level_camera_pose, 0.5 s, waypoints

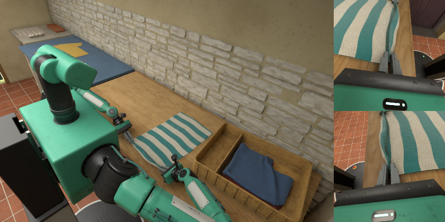R 9 898 637, -56 55 62, 72 -4 69, 8. L -185 898 836, 60 55 -58, -72 4 -70, 8. Base. Camera 915, 2 62 79, 100 -4 0
R502725409444555562572496569008 L454724459560555442428504430008 B500500500

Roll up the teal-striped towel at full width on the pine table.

R505717411444556561572496570007 L455716461559556442428504430006
